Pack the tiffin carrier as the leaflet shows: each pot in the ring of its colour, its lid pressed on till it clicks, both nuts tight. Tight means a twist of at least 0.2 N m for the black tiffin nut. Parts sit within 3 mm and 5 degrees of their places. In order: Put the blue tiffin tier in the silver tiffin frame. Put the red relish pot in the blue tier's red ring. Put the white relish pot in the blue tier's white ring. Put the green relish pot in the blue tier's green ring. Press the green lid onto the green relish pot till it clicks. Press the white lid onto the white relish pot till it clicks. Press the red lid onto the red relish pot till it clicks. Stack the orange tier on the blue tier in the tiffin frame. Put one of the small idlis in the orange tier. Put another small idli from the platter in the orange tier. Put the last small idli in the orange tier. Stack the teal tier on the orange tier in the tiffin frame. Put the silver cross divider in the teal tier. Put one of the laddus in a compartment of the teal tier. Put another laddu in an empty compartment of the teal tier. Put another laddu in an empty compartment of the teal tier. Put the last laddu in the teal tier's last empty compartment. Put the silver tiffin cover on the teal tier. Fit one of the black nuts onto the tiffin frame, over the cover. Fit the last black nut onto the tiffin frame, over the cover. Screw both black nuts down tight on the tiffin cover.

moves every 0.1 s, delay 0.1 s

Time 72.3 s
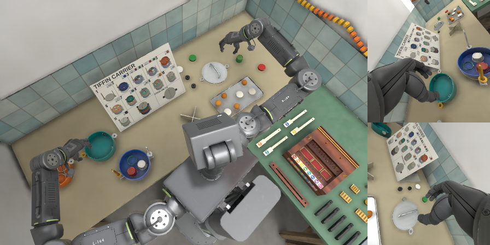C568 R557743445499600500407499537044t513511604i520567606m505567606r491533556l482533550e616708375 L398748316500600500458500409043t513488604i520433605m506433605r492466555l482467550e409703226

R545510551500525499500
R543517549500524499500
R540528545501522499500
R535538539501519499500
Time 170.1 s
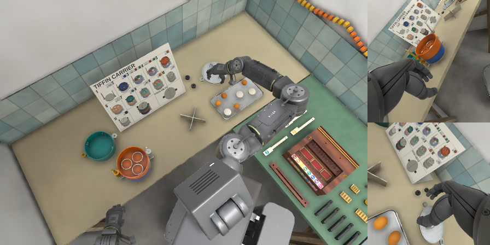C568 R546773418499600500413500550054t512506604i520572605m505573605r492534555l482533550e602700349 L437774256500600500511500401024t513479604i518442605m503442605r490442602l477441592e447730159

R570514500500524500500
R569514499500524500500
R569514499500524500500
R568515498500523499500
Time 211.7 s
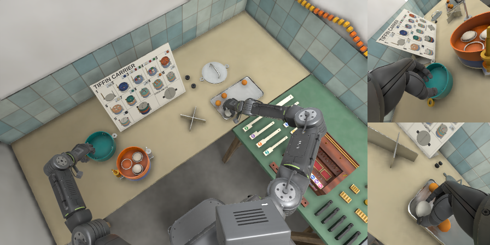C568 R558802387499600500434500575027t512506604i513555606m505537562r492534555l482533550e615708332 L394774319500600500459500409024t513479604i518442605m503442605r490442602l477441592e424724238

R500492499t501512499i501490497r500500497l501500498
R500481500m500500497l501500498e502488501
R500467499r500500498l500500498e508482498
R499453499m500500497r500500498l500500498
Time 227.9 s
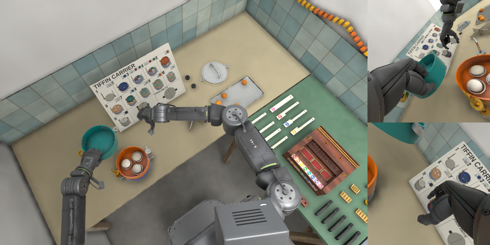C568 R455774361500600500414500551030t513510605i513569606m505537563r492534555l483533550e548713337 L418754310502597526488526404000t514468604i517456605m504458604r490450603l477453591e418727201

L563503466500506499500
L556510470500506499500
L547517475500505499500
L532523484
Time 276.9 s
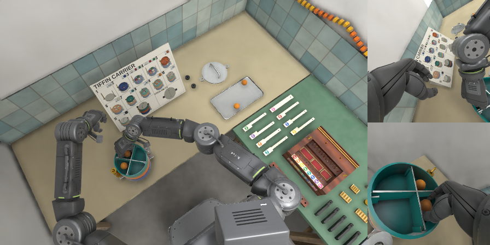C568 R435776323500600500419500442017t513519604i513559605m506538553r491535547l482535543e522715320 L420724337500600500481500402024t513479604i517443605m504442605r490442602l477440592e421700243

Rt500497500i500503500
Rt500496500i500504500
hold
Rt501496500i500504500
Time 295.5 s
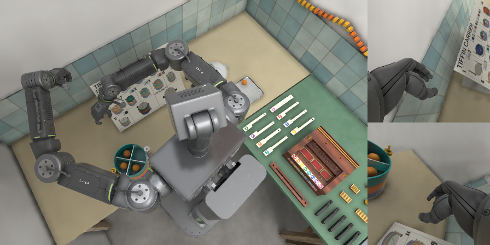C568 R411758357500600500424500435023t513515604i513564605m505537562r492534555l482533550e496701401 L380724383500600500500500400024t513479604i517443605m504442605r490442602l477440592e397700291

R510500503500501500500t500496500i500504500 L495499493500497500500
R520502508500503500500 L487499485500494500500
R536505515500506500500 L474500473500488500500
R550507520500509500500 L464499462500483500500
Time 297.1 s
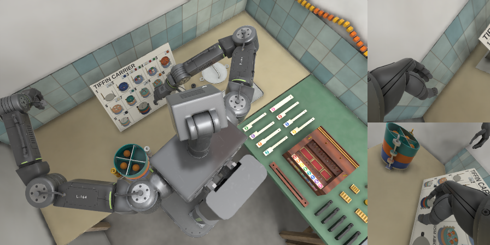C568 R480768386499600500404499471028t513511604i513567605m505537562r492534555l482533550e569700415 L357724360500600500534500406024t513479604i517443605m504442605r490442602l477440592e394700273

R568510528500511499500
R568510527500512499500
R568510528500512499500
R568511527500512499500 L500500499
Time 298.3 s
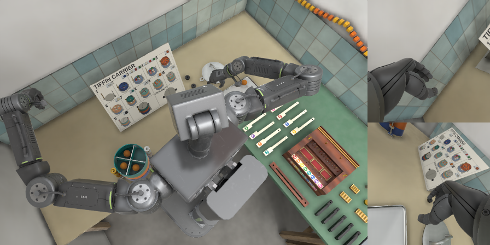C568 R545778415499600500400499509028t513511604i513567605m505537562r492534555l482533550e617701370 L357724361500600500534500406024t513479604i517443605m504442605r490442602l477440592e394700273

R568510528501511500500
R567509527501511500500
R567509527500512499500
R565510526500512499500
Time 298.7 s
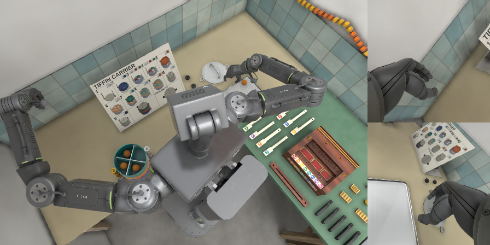C568 R567781424499600500402499522028t513511604i513567605m505537562r492534555l482533550e619705362 L357724361499600500534500406024t513479604i517443605m504442605r490442602l477440592e394700273

R558516524500510499500
R548522520500508499500
R532526513501505499500
R517526507501503499500
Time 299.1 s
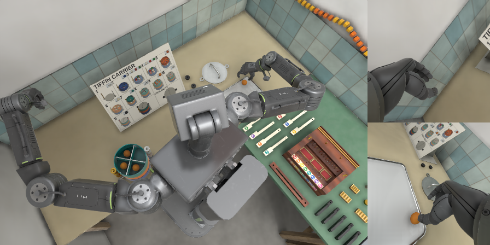C568 R584788431499600499405499531028t513511604i513567605m505537562r492534555l482533550e618710362 L357724361499600500534500406024t513479604i517443605m504442605r490442602l477440592e394700273

R507519502
hold
hold
R500500499
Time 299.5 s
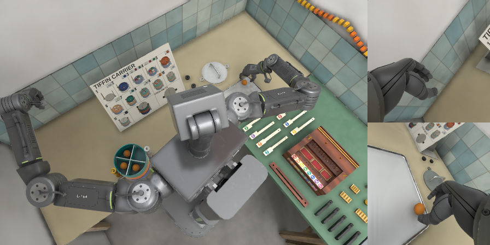C568 R585793432499600500405499532028t513511604i513567605m505537562r492534555l482533550e618712363 L357724361499600500534500406024t513479604i517443605m504442605r490442602l477440592e394700273

hold
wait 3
R499499498
hold
R499499498
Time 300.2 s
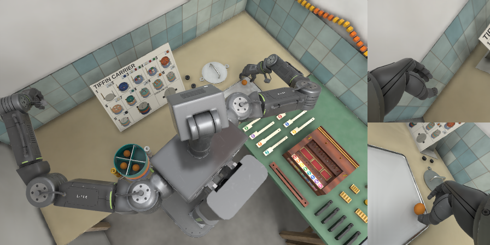C568 R585793432500600500405500532028t513511604i513567605m505537562r492534555l482533550e618712363 L357724361499600500534500406024t513479604i517443605m504442605r490442602l477440592e394700273

hold
hold
R499507500
R499516500
R499521500
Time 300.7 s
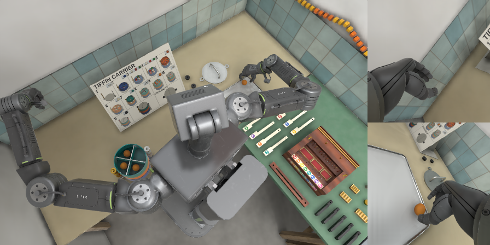C568 R585794432500600500405500532028t513511604i513567605m505537562r492534555l482533550e617713364 L357724361499600500534500406024t513479604i517443605m504442605r490442602l477440592e394700273

R499520500
R500514499
hold
hold
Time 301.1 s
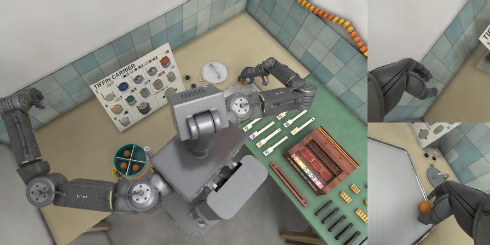C568 R585800432500600500405500532028t513511604i513567605m505537562r492534555l482533550e616717366 L357724361499600500534500406024t513479604i517443605m504442605r490442602l477440592e394700273

hold
hold
R500499499t500506500i500495500
hold
Rt500506500i500495500
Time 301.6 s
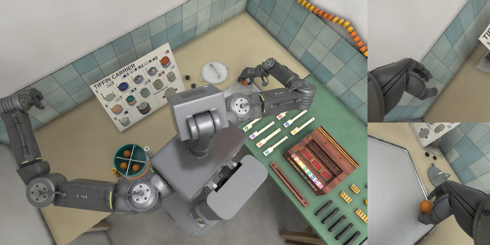C568 R585801432500600500405500532025t513514605i513565605m505537562r492534555l482533550e616717366 L357724361499600500534500406024t513479604i517443605m504442605r490442602l477440592e394700273

Rt500504500i500496500
Rt500504500i500496500
Rt500504500i500496500
Rt500504500i500496500
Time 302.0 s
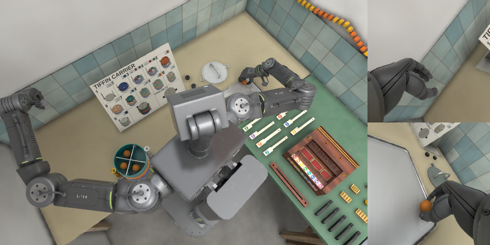C568 R585801432500600500405500532017t513519605i513560605m505537562r492534555l482533550e616717366 L357724361499600500534500406024t513479604i517443605m504442605r490442602l477440592e394700273

Rt500501500i500499500
Rt500505499i500495499m500500499r500500499l500500499
Rt501509498i501492498m500500497r500500497l501500498
R500496499 L497499495
R500491499t500509498i501491498m500500497r500500497l501501498 L491499489
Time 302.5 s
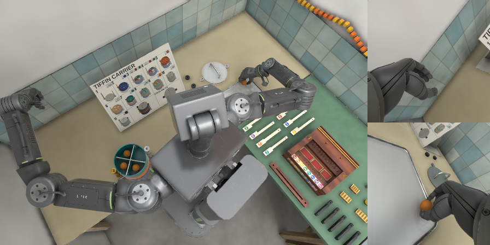C568 R585801432500600500405500532014t513521605i513559605m505537560r492534554l482533548e616716366 L357724361499600500534500406024t513479604i517443605m504442605r490442602l477440592e394700273

R499480499m500500497l501500498 L480500477
R497467498500499500500r500500498l500500498 L468500465500500499500
R488457497500496500500m500500497r500500498l500500498 L458500455
R474452495499491500500 L453501450e499494487
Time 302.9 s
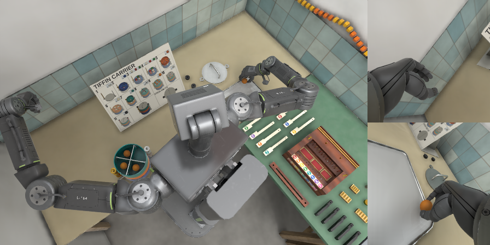C568 R584794432500600500405500532014t513521604i513559605m505537557r492534551l483533546e618712364 L350724354500600500534500406024t513479604i517443605m504442605r490442602l477440592e394700270

R458456493499485500500t501509498m500500498r500500498l500500498 L457501453
R444467491500481500500m500500498l500501498 L465500462
R435478490500478500500 L477499475
R431486490500476500500m500501499r499501499 L488499487
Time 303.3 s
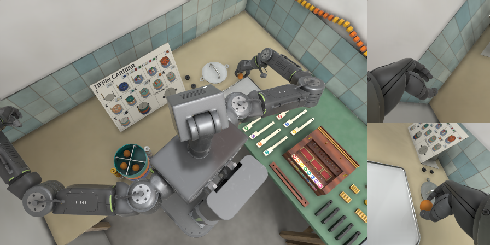C568 R570781430500600500401500516014t513521604i513559605m505537554r492533549l482534544e617705368 L337724339501600500534500406024t513479604i517443605m504442605r490442602l477440592e394699267

R430489489499475500500
R430490489499475501500
R430490488499476501500
R429490488500476501500m500500499r500501499l500501499
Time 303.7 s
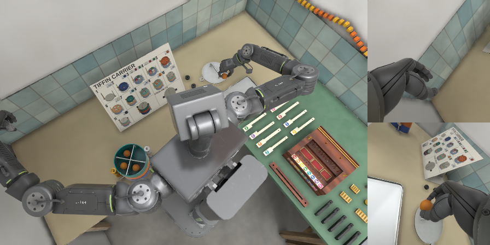C568 R548777427501600500401501489015t513521604i513559605m505538553r491534548l482534543e611703381 L334724337500600500534500406024t513479604i517443605m504442605r490442602l477440592e394698267

R429490488500476501500
R429490488500476501500
R431490488500476501500
R432490486500475501500
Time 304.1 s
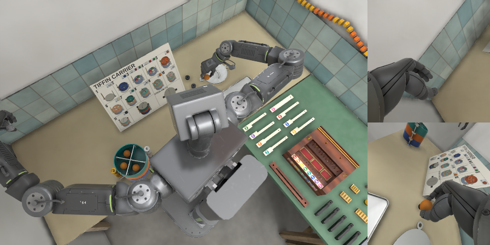C568 R524774423501600499407500462015t513521604i513559605m505538552r491535547l482535542e598701398 L334724337500600500534500406024t513479604i517443605m504442605r490442602l477440592e394698267

R434490482500475501500
R437490477500475501500
R440490473500476501500
R444490469500476501500
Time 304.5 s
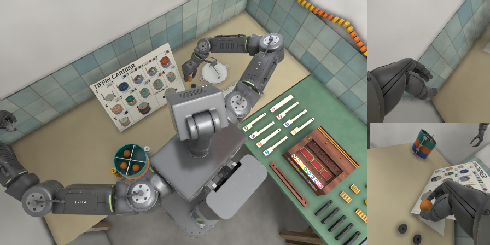C568 R503771418501600499422500438015t513521604i513559605m505538552r491535547l482535542e580698411 L334724337500600500534500406024t513479604i517443605m504442605r490442602l477440592e394698267

R448490464500476501500e444494523
R452490460500475501500e443494518
R456490455500475501500e445492514
R461490451500475500500
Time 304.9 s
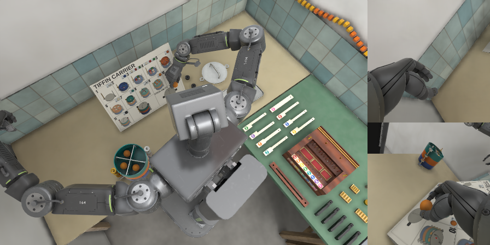C568 R485768406500600499442500419015t513521604i513559605m505538552r491535547l482535542e562696417 L334724337500600500534500406024t513479604i517443605m504442605r490442602l477440592e394698267

R465490446500476500500
R468490442500476500500
R472490438500476501500e446495501
R475490434499476501500e444495498
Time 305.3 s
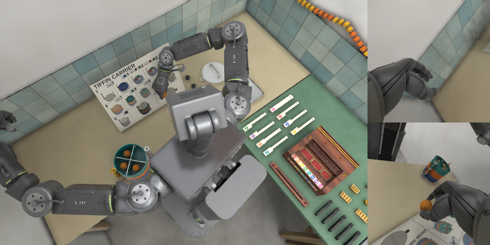C568 R473765389501600500467500406015t513521604i513559605m505538552r491535547l482535542e545695419 L334724337500600500534500406024t513479604i517443605m504442605r490442602l477440592e394699267

R476490433499476501500e441495494
R477491432499476500500e439497490
R478491432500476500500e437498485
R478490432500476500500e436501480
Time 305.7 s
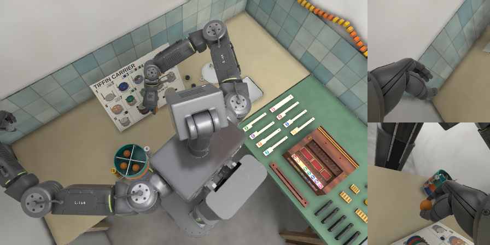C568 R465762367501600500494500400015t513521604i513559605m505538552r491535547l482535542e525693416 L334724337500600500534500406024t513479604i517443605m504442605r490442602l477440592e394698267

R478490432499476501500e435500474 L502499499
R478490432499476501500e435501468
R478491432499476501500e437502463
R478490433499476501500e439503457
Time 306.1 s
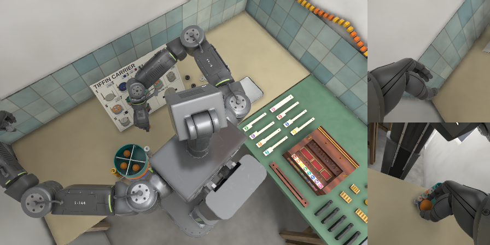C568 R457759345501600500521500402015t513521604i513559605m505538552r491535547l482535542e503692407 L334724337500600500534500406024t513479604i517443605m504442605r490442602l477440592e394699266

R480494437499477501500
R483502444499480501500
R488511458500485501500
R493519474500491501500e480525477 Le500499503
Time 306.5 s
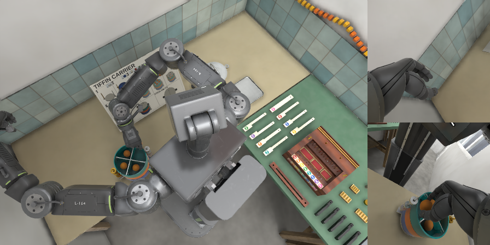C568 R450758325501600500545499411015t513521604i513559605m505538552r491535547l482535542e487695393 L334724337500600500534500406024t513479604i517443605m504442605r490442602l477440592e394699266

R498519488e491526488
R501513496e498520496
Re500510499
R502502500
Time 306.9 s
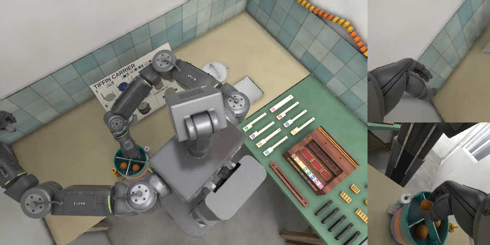C568 R449764320500600500550500413015t513521604i513559605m505538552r491535547l482535542e485702390 L334724337500600500534500406024t513479604i517443605m504442605r490442602l477440592e394698266

hold
hold
hold
hold
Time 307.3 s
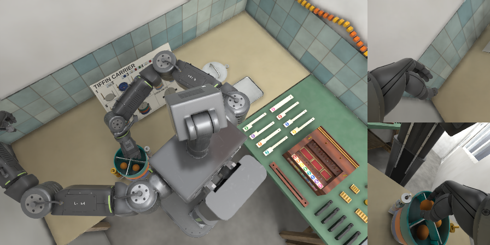C568 R449764320500600500550500413015t513521604i513559605m505538552r491535547l482535542e485702390 L334724337500600500534500406024t513479604i517443605m504442605r490442602l477440592e394698266

L503498501
R503499501 L504498501
hold
L503498500
hold
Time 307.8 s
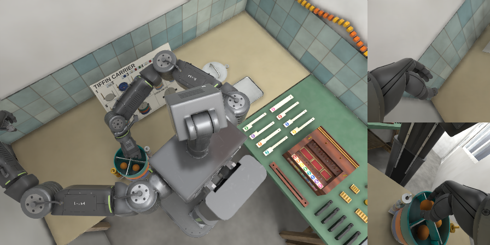C568 R449764321500600500550500413015t513521604i513559605m505538552r491535547l482535542e485702390 L335724337500600500534500406024t513479604i517443605m504442605r490442602l477440592e394698266

hold
R502503500
R503506500
R503511500
R503515500
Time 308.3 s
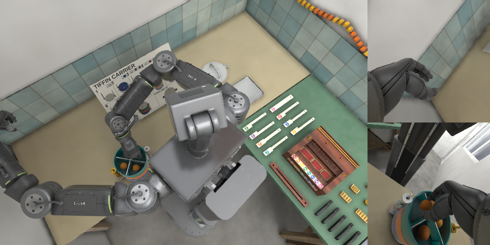C568 R449766321500600500550500413015t513521604i513559605m505538552r491535547l482535542e485703390 L335724337500600500534500406024t513479604i517443605m504442605r490442602l477440592e394698266

R503521500
R502524500
R502522499 L502499500
R501517500e501518497
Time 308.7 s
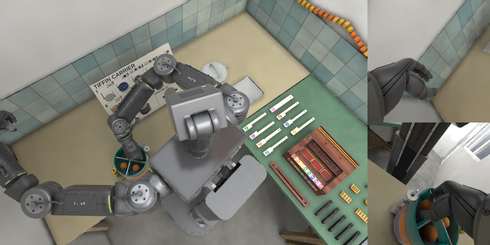C568 R450773321500600500550500413015t513521604i513559605m505538552r491535547l482535542e485708389 L335724337500600500534500406024t513479604i517443605m504442605r490442602l477440592e394698266

Re501514498
R502504500500500500500
hold
hold
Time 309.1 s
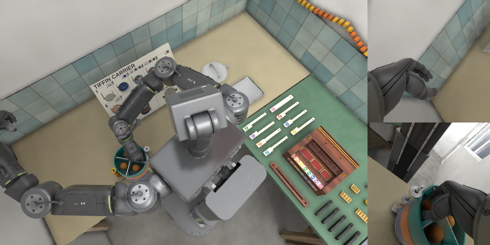C568 R450775321500600500550500413015t513521604i513559605m505538552r491535547l482535542e486711389 L335724337500600500534500406024t513479604i517443605m504442605r490442602l477440592e394698266

hold
Rt500504499i501495499
Rt500499500i500499500
Ri500501500
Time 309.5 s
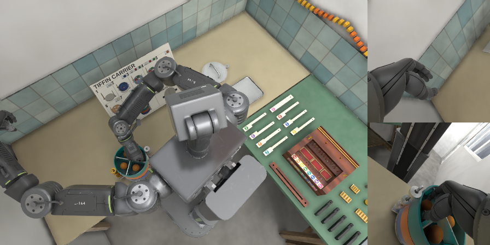C568 R450775320500600500550499413016t513520604i513559605m505538552r491535547l482535542e486711389 L335724337500600500534500406024t513479604i517443605m504442605r490442602l477440592e394698266

Rt500499500i500502500
R501500500t500498500i500503500
Rt500497500i500503500
Rt500496500m500500501r500500501l500500501
Rm500499502
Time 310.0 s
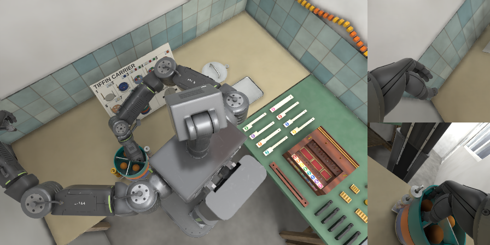C568 R450776321500600500550499413021t512517605i513562605m505538552r491535547l482535543e486711389 L335724337500600500534500406024t513479604i517443605m504442605r490442602l477440592e394698266

R501497500r500500501
R501493500m500500501l500499501
R501486500
R502478500
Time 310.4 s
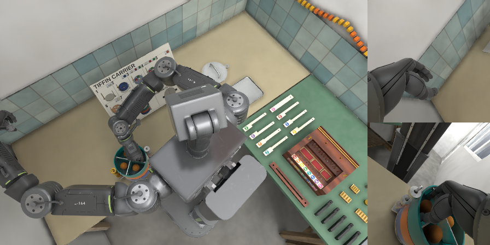C568 R449774321500600500550500413023t512515604i513563605m505537554r492535548l481534544e486710389 L335724337500600500534500406024t513479604i517443605m504442605r490442602l477440592e394698266

R502470500m500500502r500500502l501500501
R502461500m500500505r500498503l500500502e500477505
R501460500m500500505r500498503l500500503
R502466500m500500505r500498503
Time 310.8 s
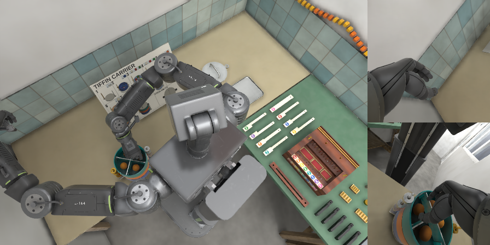C568 R450763321500600500550500413023t512515604i513563605m505537559r492533551l481534546e486704391 L335724337500600500534500406024t513479604i517443605m504442605r490442602l477440592e394699266

R502476500r500500502l500500502
Rm500500502r500500502
Rr500501503l501499503
Rm500500501
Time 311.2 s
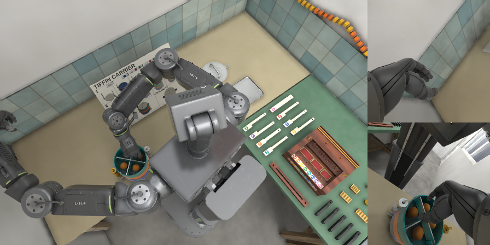C568 R450757321500600500550500413023t512515604i513563605m505537562r492533554l482534549e486701392 L335724337500600500534500406024t513479604i517443605m504442605r490442602l477440592e394699266

Rl500500501
Rl500499500
Ri500501500
Rt500497500i500504501m500500503
Rt500490501i501512501m499501516r500498510l501499504
Rt500481500i503517500m498518535r499506531l501501522
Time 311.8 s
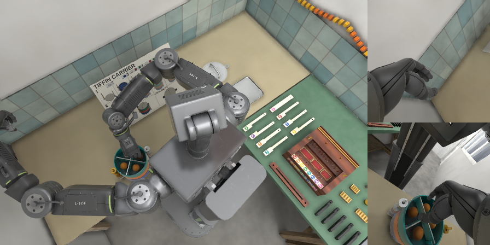C568 R450757321500600500550500413029t512511605i513569606m505536568r492533558l482532551e486701392 L335724337500600500534500406024t513479604i517443605m504442605r490442602l477440592e394699266

Rt500479499i503519499m498546538r497535545l497521538
Rt500485498i502513498m499545524r498557533l493550532
Ri503507498m500530506r499548513l494550513
Ri502503499m500515499r500521500l497533496
